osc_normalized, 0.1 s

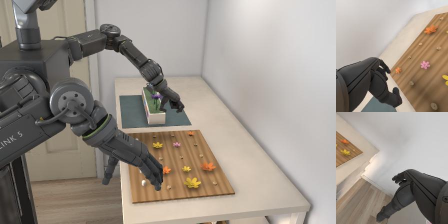R 360 -440 286, 0 0 -100, 100 0 0, 81, tips 13 -10 103, 18 89 104, 3 90 105, -11 90 102, -24 88 86. L 510 233 114, -1 1 -100, -99 12 1, 26, tips 13 -13 91, 13 -66 91, 5 -36 62, -8 -33 55, -18 -33 50. Base. Camera 376 -924 661, 9 90 -42, 100 -8 4

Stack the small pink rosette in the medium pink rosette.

[0.000, 0.000, 0.000, 0.000, 0.000, 0.000, -1.00, 0.000, 0.000, 0.000, 0.000, 0.000, 0.000, 0.000, 0.000, 0.000, 0.000, 0.000, 0.000, 0.000, 0.000, 0.000, 0.022, -0.111, -0.068, 0.005, 0.000, -0.010, 0.36, 0.000, 0.000, 0.000, 0.000, 0.000, 0.000, 0.000, 0.000, 0.000, 0.000, 0.000, 0.000, 0.000, 0.000, 0.000, 0.000, 0.000, 0.000]
